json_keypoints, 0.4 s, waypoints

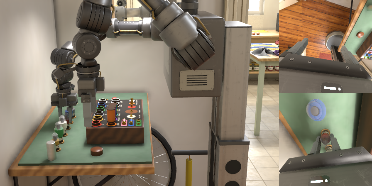R 576 -187 56, 0 0 -100, -100 0 0, 31. L 388 358 273, 0 0 -100, 0 -100 0, 110. Base. Camera 247 1381 644, 0 -96 -29, -100 1 -2
{"right": {"points": [575.8, -186.6, 176.0, 601.4, -186.8, 56.1, 550.8, -186.5, 56.0]}, "left": {"points": [388.1, 358.1, 393.0, 388.0, 293.2, 273.0, 388.0, 423.2, 273.0]}, "base": [0.0, 0.0, 0.000]}

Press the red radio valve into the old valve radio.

{"right": {"points": [530.1, -143.5, 246.1, 550.9, -143.7, 126.2, 510.2, -143.5, 126.1]}, "left": {"points": [387.8, 358.4, 393.2, 387.8, 293.5, 273.2, 387.8, 423.5, 273.2]}, "base": [-0.1, 0.0, -0.001]}
